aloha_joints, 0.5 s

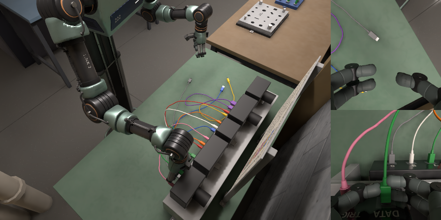R joints 20 19 82 19 -100 -84, 521 -364 159, 3 1 -100, 16 99 2, 7, tips 0 -14 129, 12 8 129, -12 12 131. L joints -14 15 125 15 -110 -41, 330 281 172, 0 0 -100, -64 77 0, 26, tips 0 22 130, 12 -21 130, -12 -21 130. Torso joints 882. Base. Camera 612 -619 954, -28 50 -82, 89 46 -2
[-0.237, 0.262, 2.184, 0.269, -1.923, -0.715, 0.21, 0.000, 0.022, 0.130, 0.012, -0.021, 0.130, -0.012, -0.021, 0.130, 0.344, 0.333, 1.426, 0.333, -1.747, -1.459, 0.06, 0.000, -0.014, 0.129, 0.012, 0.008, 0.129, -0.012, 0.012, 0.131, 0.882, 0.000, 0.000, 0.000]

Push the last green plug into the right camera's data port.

[-0.229, 0.256, 2.176, 0.264, -1.925, -0.720, 0.21, 0.000, 0.021, 0.130, 0.012, -0.021, 0.130, -0.012, -0.022, 0.130, 0.386, 0.325, 1.375, 0.318, -1.730, -1.475, 0.00, 0.000, 0.001, 0.118, 0.012, -0.002, 0.122, -0.012, -0.003, 0.122, 0.882, 0.000, 0.000, 0.000]
